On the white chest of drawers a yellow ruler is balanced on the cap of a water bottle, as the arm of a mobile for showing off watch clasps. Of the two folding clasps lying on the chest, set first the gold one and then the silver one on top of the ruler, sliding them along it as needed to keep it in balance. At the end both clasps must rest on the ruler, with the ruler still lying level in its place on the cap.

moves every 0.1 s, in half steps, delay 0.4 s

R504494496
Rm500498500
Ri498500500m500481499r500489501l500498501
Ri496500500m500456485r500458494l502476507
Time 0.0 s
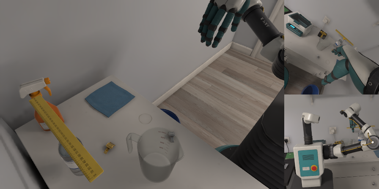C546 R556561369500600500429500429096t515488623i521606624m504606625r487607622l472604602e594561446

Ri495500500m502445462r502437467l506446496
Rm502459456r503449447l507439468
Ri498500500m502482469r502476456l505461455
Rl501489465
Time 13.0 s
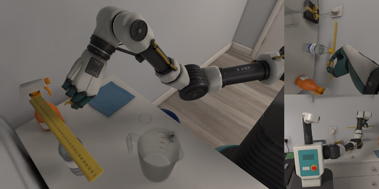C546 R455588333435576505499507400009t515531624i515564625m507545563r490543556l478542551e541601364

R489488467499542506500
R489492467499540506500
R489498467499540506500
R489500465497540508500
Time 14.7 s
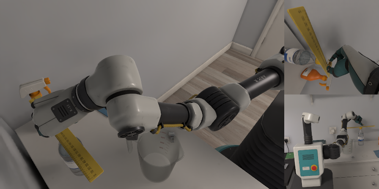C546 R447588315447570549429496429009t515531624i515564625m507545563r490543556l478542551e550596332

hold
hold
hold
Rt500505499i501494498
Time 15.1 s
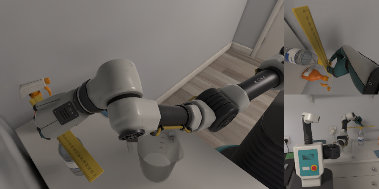C546 R447590315447569549429496429009t515531624i515564625m507545563r490543556l478542551e550598332

R504496500t500502500i500498500
Rt500499500i500501500
Rt500497500i500503500
Rt500495500i500505500
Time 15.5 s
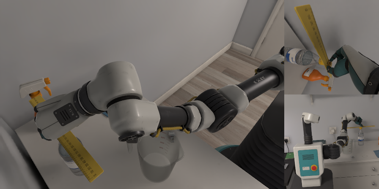C546 R447591315447569549429496429009t515531624i515564625m507545563r490543556l478542551e550599332

Rt500493500i500507500m500498503r500500503l500498504
Ri500505500m500498507r500499504l500499503
Rm500498507r500498507l501498506
Rm500500506r500499504l501500503
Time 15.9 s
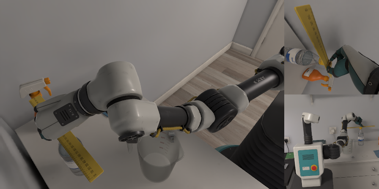C546 R447591315447569549429496429012t515529624i515566625m507545563r490543556l478542551e550599332

Rm500500505r500501503l500500503
Rr500500502l500500502
Rr500500502
hold
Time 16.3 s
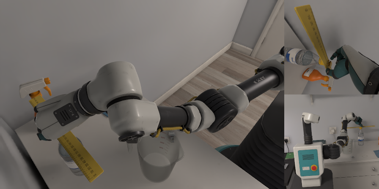C546 R447591315447570549429496429020t515522624i515572625m507543569r490541560l478540555e550599332

Rr500499501l500500501
R504486502r500499501
R504472502
R514458503500496500500r500500501
R531458507500486498500r500500501
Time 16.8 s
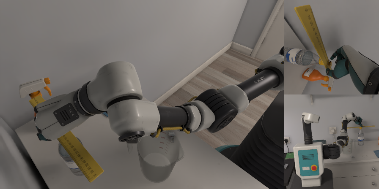C546 R447591315447570549429496429021t515522624i515573625m507543574r490541564l478540558e550599332

R547466514498476498500
R560478521498470498500
R566494524500466496500t500490500i500509500
R565508530502462496500
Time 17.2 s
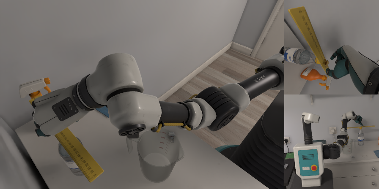C546 R448586315447570548431496428021t515522624i515573625m507543574r490540566l478540559e550596332

R559524533502460496500
R551536532503462494500
R538546523505464494500
R523552508505468494500
